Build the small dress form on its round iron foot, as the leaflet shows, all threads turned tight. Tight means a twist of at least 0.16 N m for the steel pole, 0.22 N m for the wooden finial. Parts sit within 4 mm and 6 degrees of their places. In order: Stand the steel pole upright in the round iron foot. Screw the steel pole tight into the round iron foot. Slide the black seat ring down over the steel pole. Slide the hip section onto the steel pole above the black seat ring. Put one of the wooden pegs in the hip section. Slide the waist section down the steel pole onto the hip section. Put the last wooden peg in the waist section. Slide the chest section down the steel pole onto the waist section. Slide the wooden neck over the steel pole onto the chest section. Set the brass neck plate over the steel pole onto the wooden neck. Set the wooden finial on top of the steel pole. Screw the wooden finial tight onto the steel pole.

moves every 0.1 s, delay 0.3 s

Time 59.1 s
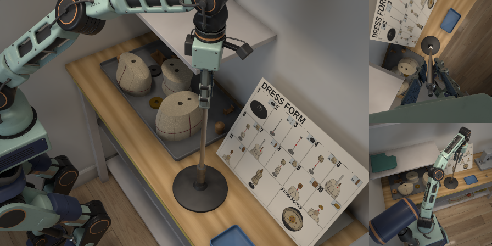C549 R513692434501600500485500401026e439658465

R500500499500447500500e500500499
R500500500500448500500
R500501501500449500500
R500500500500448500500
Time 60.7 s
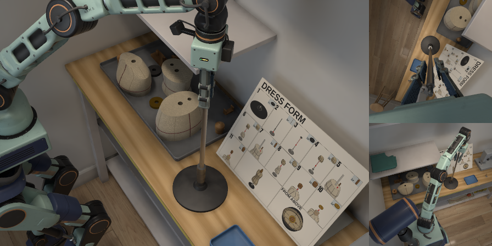C549 R514692434501600500518500598026e436655460

R500501501500448500500
R500500500500448500500
R500500499499448500500
R500500500500447500500
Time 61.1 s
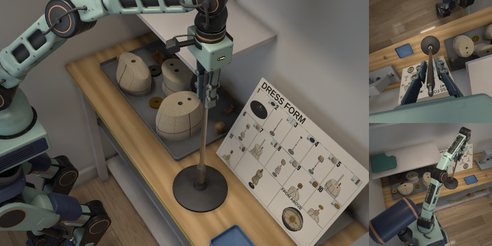C549 R514692434501600500442501582026e435655459

R500500500500448500500
R500500499500452500500
R500500500500470500500
R500499500500490500500
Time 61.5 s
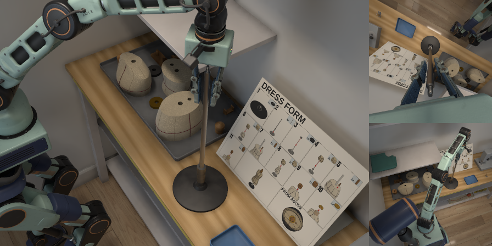C549 R513692434501600500401501517026e434654457

hold
R500500501500500500500
hold
R500500500500500500474
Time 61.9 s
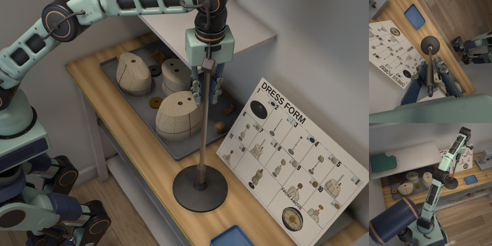C549 R513692434501600500402501481026e434654456

hold
hold
hold
hold
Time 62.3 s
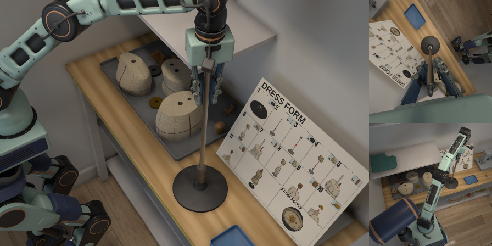C549 R513692434501600500402501480023e434654456

hold
R500500500500504500500
R500500500500522500500
R500500500500541500500
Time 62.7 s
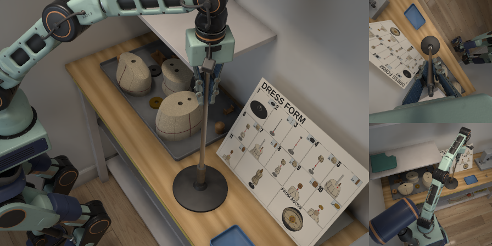C549 R513692434501600500402501481013e434654456

R500500500500550500500
R500500500499552500500
R500500500499552500500
R500500500500552500500
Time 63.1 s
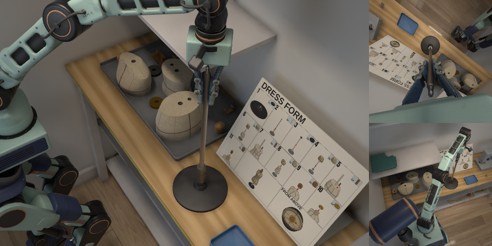C549 R513692434501600500403501522013e435654457

R500500500500552500500
R500500500500552500500
R500500500500552500500
R500500500500552500500e503503507
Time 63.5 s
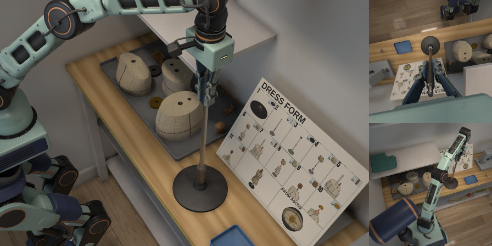C549 R513692434501600500447500585013e435655458

R500500500500552500500
R500500500499553500500
R500500500499552500500
R500500500499552500500
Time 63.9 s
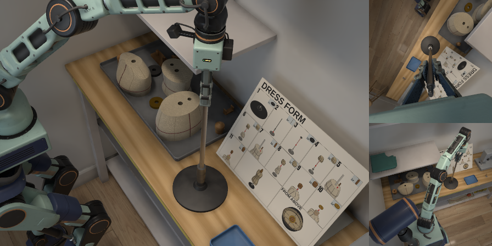C549 R513692434501600500522499597013e436655460

R500500500500552500500
R500500500500552500500
R500500500500552500500
R500500499500552500500
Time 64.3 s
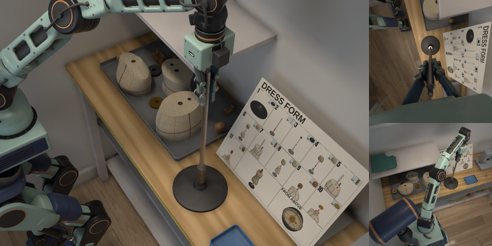C549 R513692434501600500585499552013e436656462

R500500499500551500500
R500500500500551500500
R500500500500552500500
R500500500500553500500
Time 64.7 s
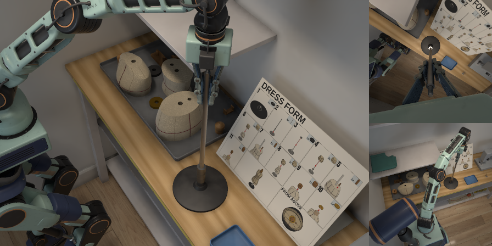C549 R514692434501600500597499477013e437657463

R500500500499552501500
R500500500500552501500
R500500500500553500500
R499500500500548500500e503503506
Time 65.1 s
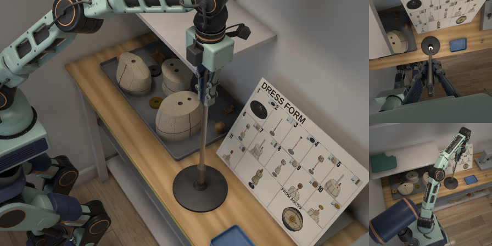C549 R514692434502600500552499415013e438657464

R500500500500529500500
R500500500499511500500
hold
hold
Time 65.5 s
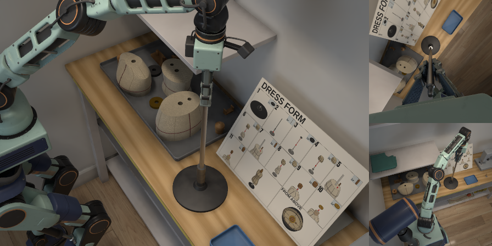C549 R514692434501600500483501402013e439659465

R500500500500499500513
hold
hold
hold
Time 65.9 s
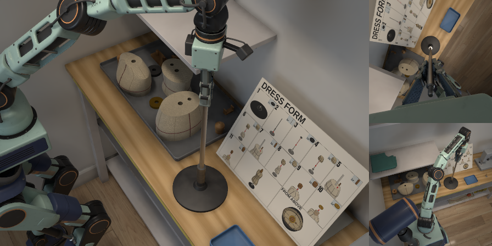C549 R514692434501600500479500402013e440659466

R500500500500497500500
R500500500500479500500
R500500500500459500500
R500500500500450500500
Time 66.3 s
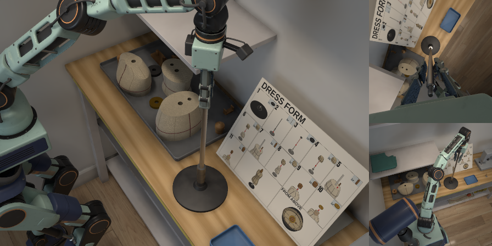C549 R514692434501600500480500402026e440659466

R500500500500447500500
R500500500500447500500
R500499500500448500500
R500499500500449500500
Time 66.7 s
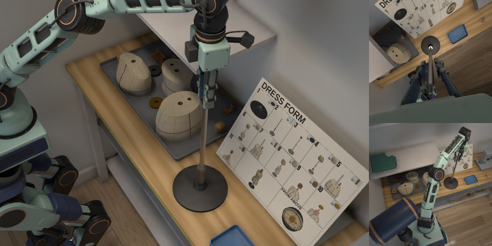C549 R514692434501600500539500408026e439658465

R500500500500448500500
R500501500500448500500
R500500499500448500500
R500500499500449500500
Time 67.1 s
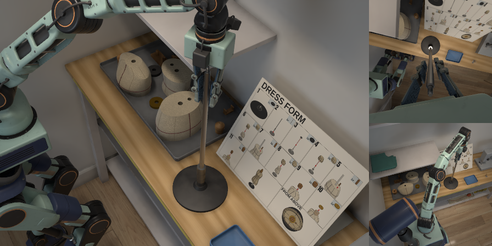C549 R514692434501600500593499463026e438657463

R500500500500448500500e500500499
R500500500500448500500
R500500501500448500500
R499500500500448500500
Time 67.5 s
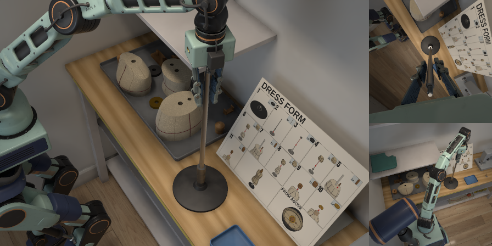C549 R514692434501600500592499540026e437656462

R500500500500448500500
R500500500500447500500
R500500500500448500500
R500500500500449500500
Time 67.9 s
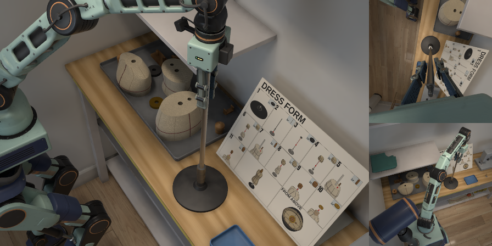C549 R513692434501600500537499593026e436655461

R500500500500447500500
R500500500500447500500
R500500500500448500500
R500500500500449500500
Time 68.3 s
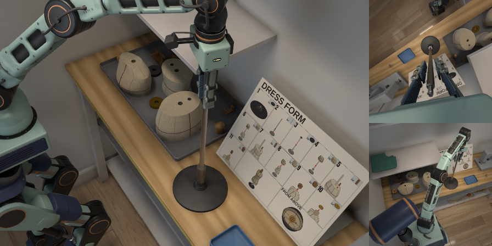C549 R514692434501600500460500592026e435655459

R500500500500448500500
R500500500500447500500
R500500500500452500500e500500500
R500500499500470500500
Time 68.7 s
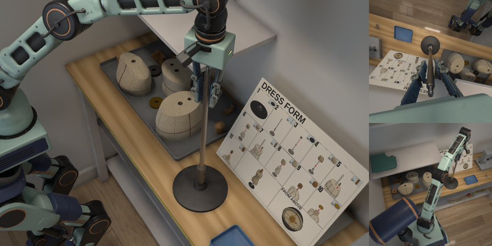C549 R513692434501600500407501536026e434654457

R500500500
R500500500
hold
R500500500500500500474
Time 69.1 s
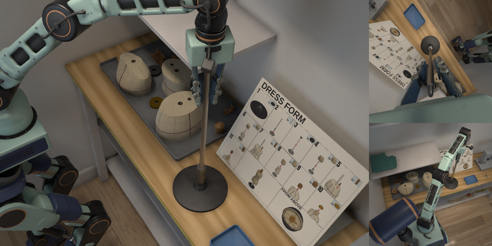C549 R513692434501600500402501480026e434654456

R500500500
hold
hold
hold
hold
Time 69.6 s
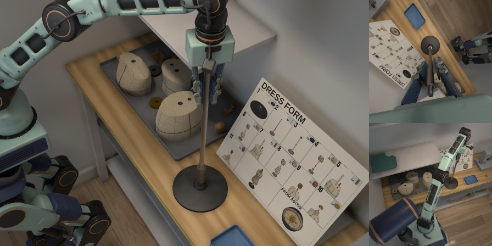C549 R513692434501600500402501480019e434654456

R500500500500504500500
R500500500500522500500
R500500500499541500500
R500500500499550500500
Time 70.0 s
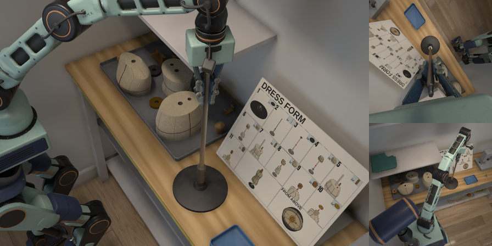C549 R513692434501600500402501480013e434654456

R500500500500552500500
R500500500500552500500
R500500500500552500500
R500500500500551500500
